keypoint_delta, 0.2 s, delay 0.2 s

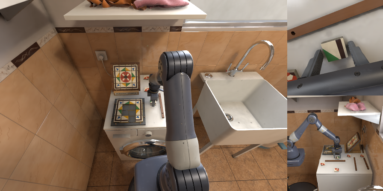R 72 696 555, 0 100 0, -2 0 -100, 56. Base. Camera 711, 0 75 66, 100 0 0

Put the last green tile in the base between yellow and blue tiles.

R500500500500500484501500516 B500500500
